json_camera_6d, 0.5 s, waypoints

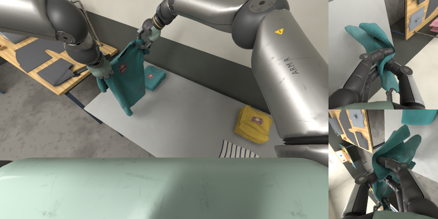R -131 -354 642, -66 22 71, 65 64 41, 0, tips 0 3 140, 23 -6 142, 0 16 150, -23 -8 140. L -268 -176 539, -24 -7 97, -44 -88 -17, 0, tips 0 1 143, 23 12 141, 0 -13 150, -23 9 142. Base. Head 0 60. Camera 1645, 0 -49 -87
{"right": {"position": [-0.131, -0.354, 0.642], "rotation": [0.367, -0.735, 0.570, 0.651, 0.641, 0.407], "gripper": 0.000, "thumb": [0.000, 0.003, 0.140], "index": [0.023, -0.006, 0.142], "middle": [0.000, 0.016, 0.150], "ring": [-0.023, -0.008, 0.140]}, "left": {"position": [-0.268, -0.176, 0.539], "rotation": [-0.868, 0.462, -0.179, -0.436, -0.884, -0.167], "gripper": 0.000, "thumb": [0.000, 0.001, 0.143], "index": [0.023, 0.012, 0.141], "middle": [0.000, -0.013, 0.150], "ring": [-0.023, 0.009, 0.142]}, "base": [0.000, 0.000, 0.000], "head": [0.001, 1.050]}

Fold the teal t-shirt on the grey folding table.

{"right": {"position": [-0.127, -0.341, 0.659], "rotation": [0.368, -0.737, 0.567, 0.657, 0.638, 0.402], "gripper": 0.000, "thumb": [0.000, 0.015, 0.133], "index": [0.023, -0.006, 0.141], "middle": [0.000, -0.008, 0.140], "ring": [-0.023, -0.007, 0.141]}, "left": {"position": [-0.265, -0.163, 0.556], "rotation": [-0.869, 0.462, -0.178, -0.436, -0.884, -0.168], "gripper": 0.000, "thumb": [0.000, -0.017, 0.131], "index": [0.023, 0.012, 0.141], "middle": [0.000, 0.010, 0.140], "ring": [-0.023, 0.012, 0.140]}, "base": [0.000, 0.000, 0.000], "head": [0.002, 1.047]}
